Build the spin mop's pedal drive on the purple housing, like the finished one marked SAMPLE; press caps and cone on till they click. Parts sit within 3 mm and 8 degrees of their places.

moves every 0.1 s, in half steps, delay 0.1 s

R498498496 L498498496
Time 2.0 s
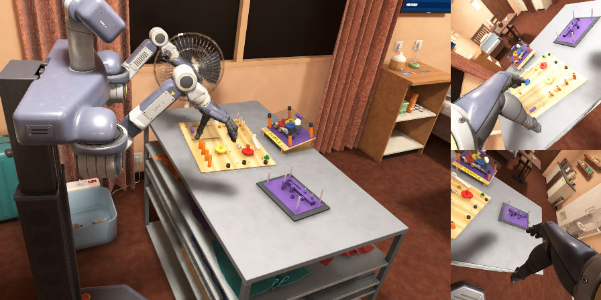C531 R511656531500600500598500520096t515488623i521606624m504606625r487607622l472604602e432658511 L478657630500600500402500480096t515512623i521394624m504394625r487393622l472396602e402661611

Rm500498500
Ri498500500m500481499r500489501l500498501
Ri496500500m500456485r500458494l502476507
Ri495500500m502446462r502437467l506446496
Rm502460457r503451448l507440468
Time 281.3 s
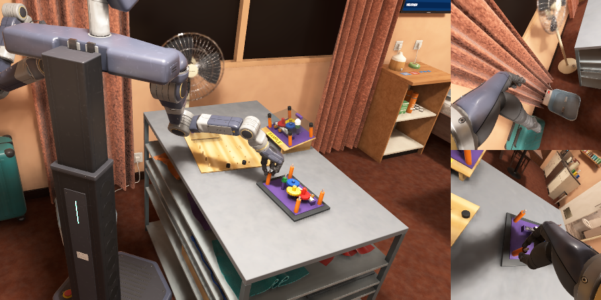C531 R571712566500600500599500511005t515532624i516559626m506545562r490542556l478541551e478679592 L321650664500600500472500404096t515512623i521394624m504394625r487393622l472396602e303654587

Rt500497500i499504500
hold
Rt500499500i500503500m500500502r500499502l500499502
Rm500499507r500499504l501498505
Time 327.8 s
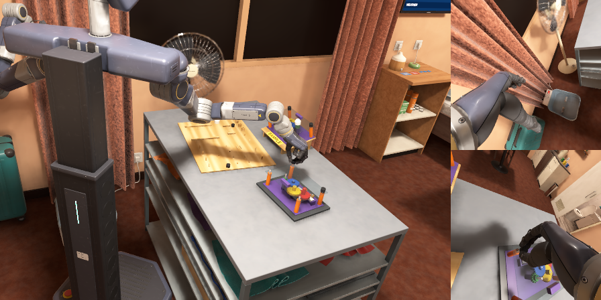C531 R595703580500600500600500494008t515536624i524557625m507561625r490543556l478541551e496667598 L321650664500600500472500404096t515512623i521394624m504394625r487393622l472396602e303654587

hold
R500500500
R501504502
R501508502
R500510500
R500512500
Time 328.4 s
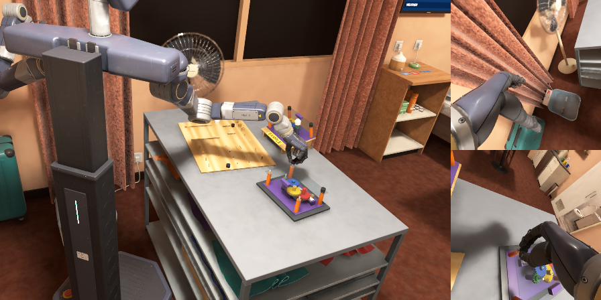C531 R595705581500600500600500494008t515536624i524557625m507561625r490543556l478541551e496668598 L321650664500600500472500404096t515512623i521394624m504394625r487393622l472396602e303654587

R500512497
R500510497
R500512497
R500512497
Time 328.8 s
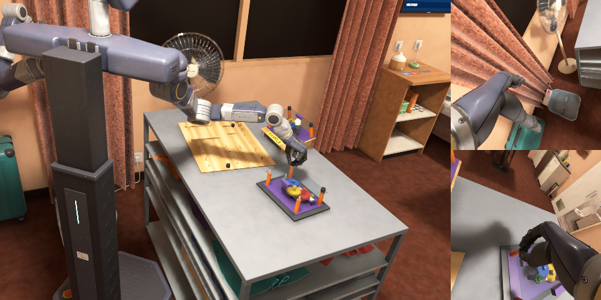C531 R595707581500600500600500494008t514536624i524557625m507561625r490543556l478541551e495669598 L321650664500600500472500404096t515512623i521394624m504394625r487393622l472396602e303654587

R500512497t502518494
R500516497500500500500t502520493i498494498m498488495
R500520497t503523491i498493497m498487494
R500524497t503525490i498492497m499486494
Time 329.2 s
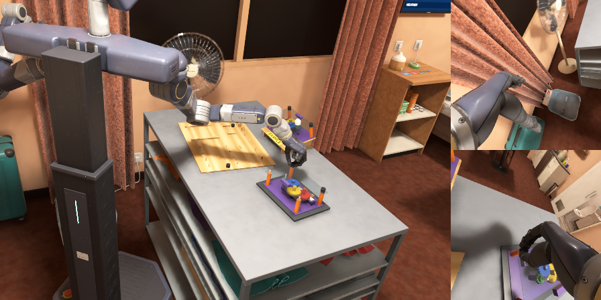C531 R595708581501600500600499493008t514536624i524556624m506561625r490543556l478541551e494669597 L320650664500600500472500404096t515512623i521394624m504394625r487393622l472396602e303654587

R502528496
R503504498t504525489i498491496m500488495
hold
R503504498500500500500
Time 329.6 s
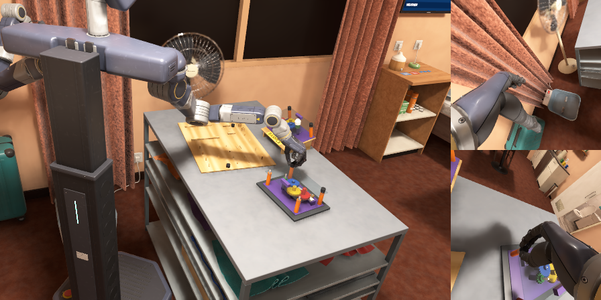C531 R595708581500600500600500494007t515536624i523556624m506561625r490543556l478541551e495669597 L321650664500600500472500404096t515512623i521394624m504394625r487393622l472396602e303654587

hold
hold
hold
R502500496
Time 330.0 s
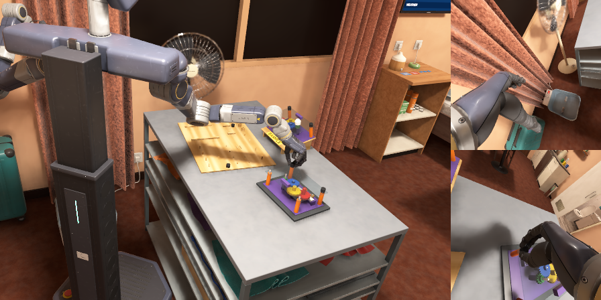C531 R595708581501600500600499494007t515536624i523555624m506561625r490543556l478541551e494669597 L321650664500600500472500404096t515512623i521394624m504394625r487393622l472396602e303654587

R502498496
hold
Rt502526489i498492497
hold
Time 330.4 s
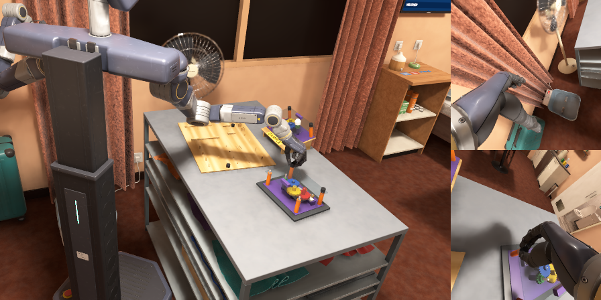C531 R595708581500600500600500494007t516536624i523555624m506560625r490543556l478541551e494669597 L321650664500600500472500404096t515512623i521394624m504394625r487393622l472396602e303654587

R502498496
Rt501520493i499494498m500491497
Rt500507498i500498499m500497499
Rt500499500i500501500m500501500
